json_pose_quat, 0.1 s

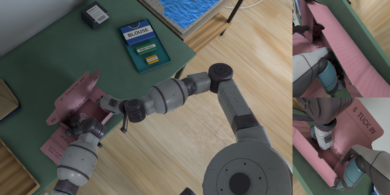R 724 -58 79, 23 -17 -96, 93 32 17, 44, tips 22 15 153, 20 104 155, 8 54 93. L 792 154 16, 46 65 -60, -47 75 46, 1, tips 23 -36 136, 29 -59 131, 9 -56 79. Base. Camera 312 320 1509, 20 -35 -91, -71 -70 11
{"right": {"position": [0.724, -0.058, 0.079], "rotation": [0.142, 0.584, 0.799, 0.000], "gripper": 0.044, "thumb": [0.022, 0.015, 0.153], "index": [0.020, 0.104, 0.155], "middle": [0.008, 0.054, 0.093]}, "left": {"position": [0.792, 0.154, 0.016], "rotation": [0.319, -0.154, 0.880, 0.315], "gripper": 0.001, "thumb": [0.023, -0.036, 0.136], "index": [0.029, -0.059, 0.131], "middle": [0.009, -0.056, 0.079]}, "base": [0.000, 0.000, 0.000]}

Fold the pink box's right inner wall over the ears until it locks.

{"right": {"position": [0.724, -0.059, 0.076], "rotation": [0.145, 0.585, 0.798, 0.008], "gripper": 0.053, "thumb": [0.022, 0.009, 0.152], "index": [0.022, 0.110, 0.154]}, "left": {"position": [0.791, 0.154, 0.002], "rotation": [0.317, -0.149, 0.876, 0.331], "gripper": 0.000, "thumb": [0.025, -0.052, 0.129], "index": [0.029, -0.058, 0.131], "middle": [0.009, -0.056, 0.078]}}
